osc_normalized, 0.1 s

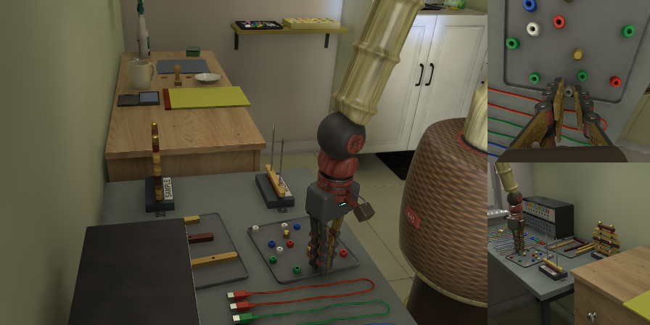R 463 134 811, -1 0 -100, -91 -42 1, 13. Base. Camera 735 781 1384, -14 -88 -46, -99 14 3

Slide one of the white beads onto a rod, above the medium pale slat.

[0.002, 0.001, 0.039, 0.000, 0.000, 0.000, 1.00, 0.000, 0.000, 0.000]
